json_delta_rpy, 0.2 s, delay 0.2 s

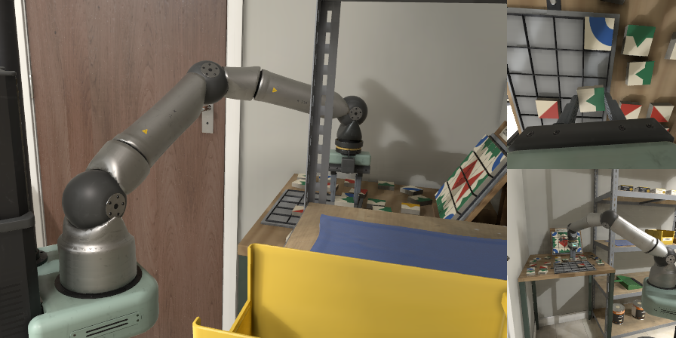R 663 -51 44, 0 0 -100, 72 -69 0, 47. Base. Camera -231 -885 443, 56 78 -27, 82 -58 3

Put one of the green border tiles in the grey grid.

{"arm": {"position": {"x": 0.6, "y": 0.5, "z": 0.7}, "rotation": {"roll": 0.5, "pitch": 0.0, "yaw": -0.5}, "grip": 0.34}}
